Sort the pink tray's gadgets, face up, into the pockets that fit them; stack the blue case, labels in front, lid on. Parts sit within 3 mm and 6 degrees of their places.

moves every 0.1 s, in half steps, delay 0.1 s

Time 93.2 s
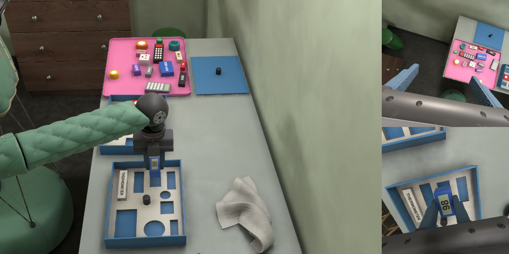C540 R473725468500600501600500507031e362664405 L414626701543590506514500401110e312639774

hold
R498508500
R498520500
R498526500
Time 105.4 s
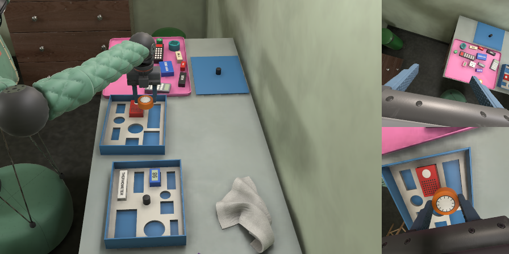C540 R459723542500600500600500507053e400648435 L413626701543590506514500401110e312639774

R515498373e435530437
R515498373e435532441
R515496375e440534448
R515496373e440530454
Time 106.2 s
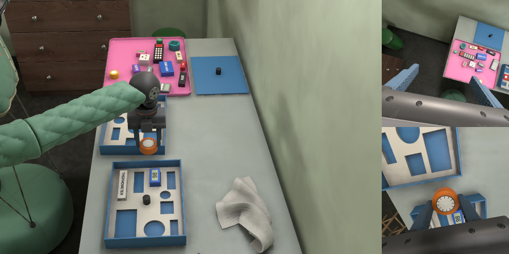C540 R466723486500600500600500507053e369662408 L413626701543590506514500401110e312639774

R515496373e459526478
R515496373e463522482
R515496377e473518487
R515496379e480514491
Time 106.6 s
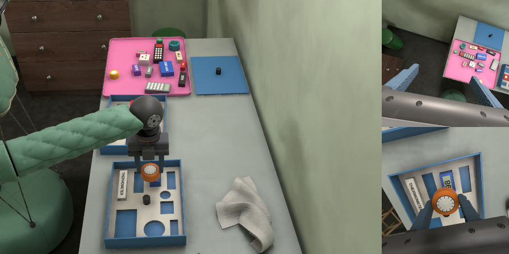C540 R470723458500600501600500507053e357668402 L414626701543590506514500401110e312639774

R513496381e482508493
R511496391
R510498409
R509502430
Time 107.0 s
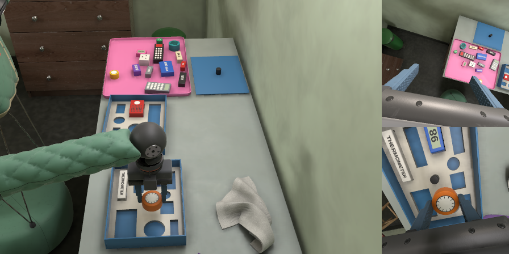C540 R473723432500600501600500507053e351672400 L414626701543590506514500401110e312639774

R506504450
R503504470
R499500488
R498496498
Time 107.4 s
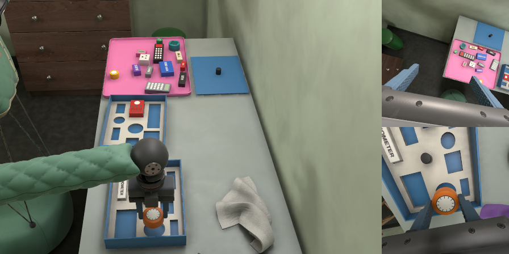C540 R475725422500600500600500507053e350673399 L414626701543590506514500401110e312640774

hold
R498496502
R498498502
R498508502
R498518502
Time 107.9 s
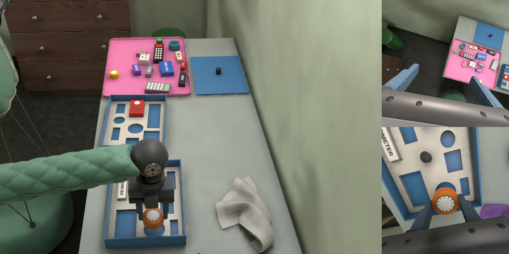C540 R475726422500600500600500507053e350673399 L414626701543590506514500401110e312640774

R498524502
R498526502
R498522502
R498516502
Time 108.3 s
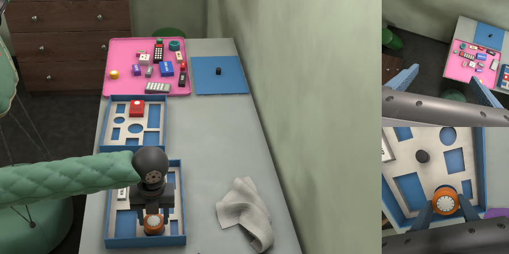C540 R475732422500600500600500507053e350674399 L414626701543590506514500401110e312639774

R498512500
R498510500
R498510502
R498510502
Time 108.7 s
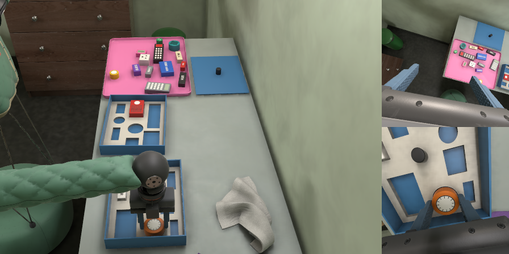C540 R475736422500600500600500507053e350675399 L414626701543590506514500401110e312640774

hold
hold
R498500502500500500510
R498500502500500500508
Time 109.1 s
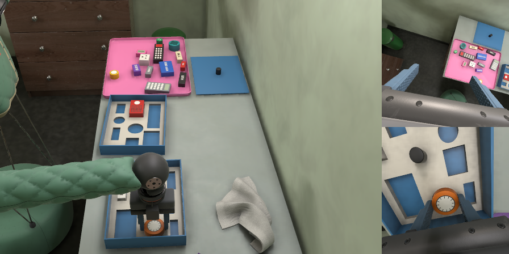C540 R475737422500600500600500507053e350675399 L413626701543590506514500401110e312639774

hold
hold
hold
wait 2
R498484500
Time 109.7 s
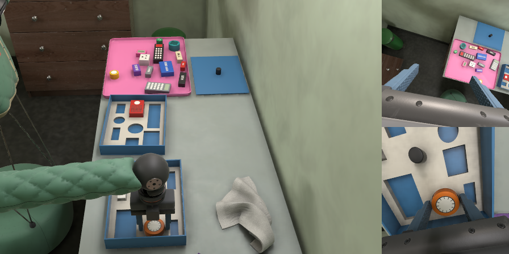C540 R475737422500600500600500507061e350675399 L414626701543590506514500401110e312640774

R498472500
R498460502
R496454506e512484505
R495458528500502500500
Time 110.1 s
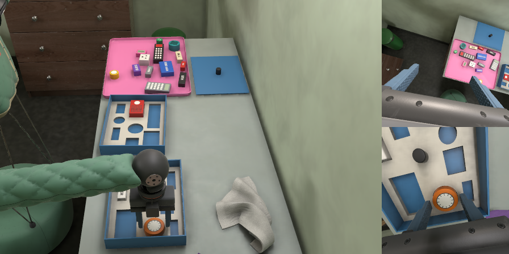C540 R475733422500600500600500507061e350675399 L414626701543590506514500401110e312640774

R492464556500502500477
R490478585500502500500
R488488607500502500500
R487492621500502500500e535476515
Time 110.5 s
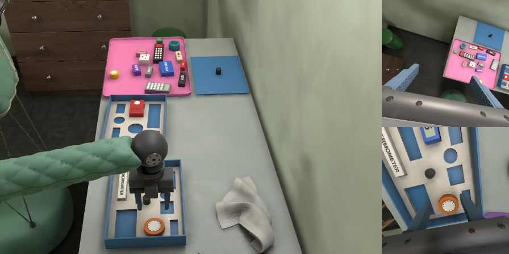C540 R474726433500600500600500506061e352672400 L413626701543590506514500401110e312640774

R485494625502504500500
R485494629502504500500
R483498629
R486496633500502500500e559468530
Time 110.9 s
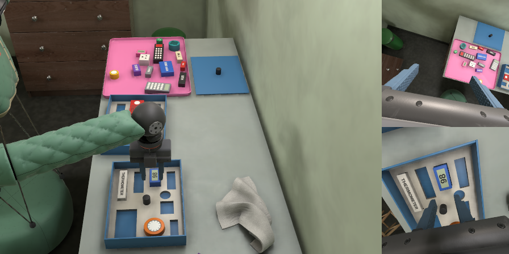C540 R471725460500600500600500503038e358668402 L414626701543590506514500401110e312639774

R485496629500504500500e568464537
R485496629502504500500e568466539
R485498629502504500500e572468545
R485496629e576468551
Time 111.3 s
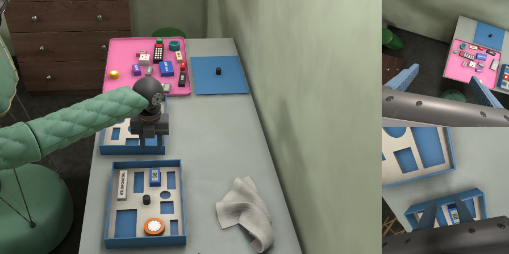C540 R468725489500600500600500501038e370662409 L414626701543590506514500401110e312639774

R485496627502502500500e578470557
R485496629502504500500e581470563
R485496629e581468569
R485496627500502500500e581468575
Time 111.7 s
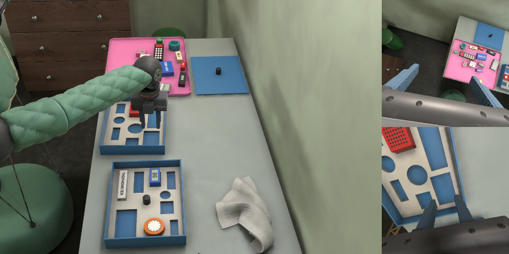C540 R466725517500600500600500498038e386655420 L414626701543590506514500401110e312639774

R487496625500504500500e581472581
R485498629e582474589
R485498629502502500500e578476593
R485498629502504500500e576478599
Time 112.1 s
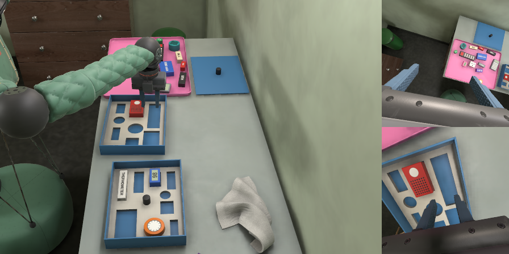C540 R463725546500600499600500496038e402648437 L414626701543590506514500401110e312639774

R485496627e572482603
R485496625502502498500e566486605
R485496625502504500500e563488611
R485498623e559492614
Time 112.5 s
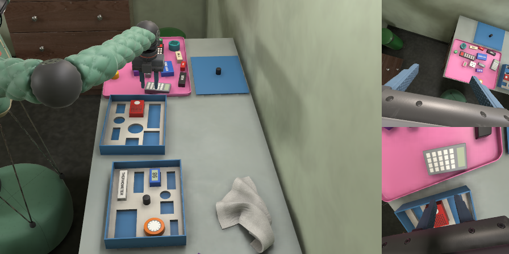C540 R460725575500600500600500494038e417642459 L414627702543590506514500401110e312639774

R487498625502502500500e555496618
R487498619502504498500e547498614
R487502611e541502610
R488508593500502500500
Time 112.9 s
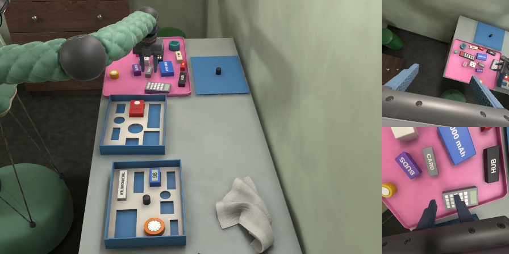C540 R457725602500600500600500491038e428639483 L414627702543590506514500401110e312639774

R491512570
R494516544
R495516524502502498500
R498510508
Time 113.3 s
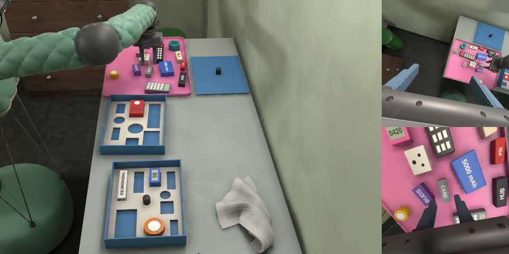C540 R456729619500600499600500490038e433640498 L414627702543590506514500401110e312639774

hold
hold
hold
hold
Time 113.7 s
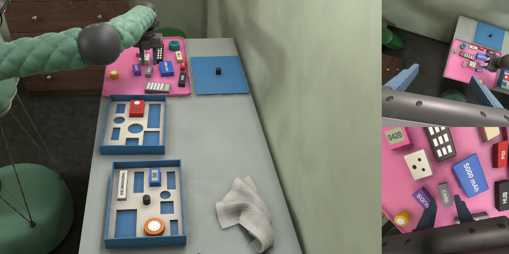C540 R456730620500600500599500489038e434641500 L413626702543590506514500401110e312639774

hold
R500498494
R500498492
R498498494
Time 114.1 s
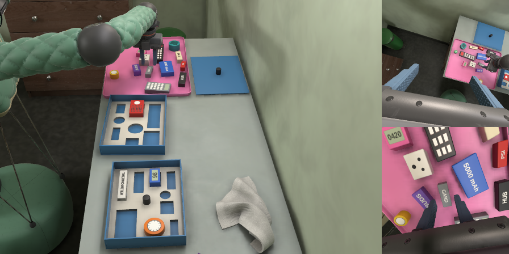C540 R456730620500600500599500489038e434641499 L413626702543590506514500401110e312639774

hold
hold
R498510498
R498522498
R498530498
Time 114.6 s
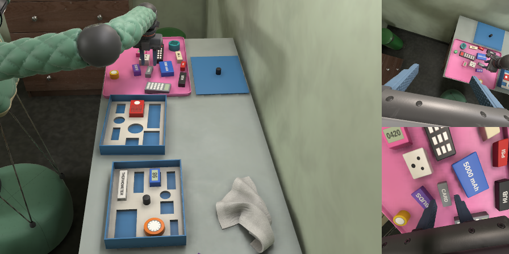C540 R456731619500600500599500489038e434642499 L413626702543590506514500401110e312639774

R498528498500502500500
R498522498e507514514
R498512500
hold
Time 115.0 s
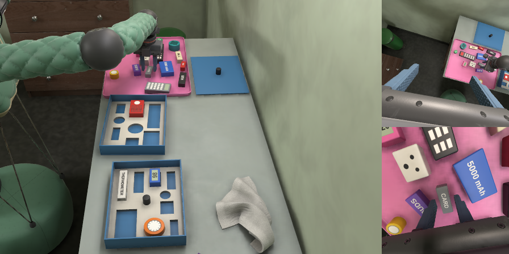C540 R456738619500600500599500488038e435645500 L414626702543590506514500401110e312639774

hold
R498498496502500500462
hold
R498498498500500500500
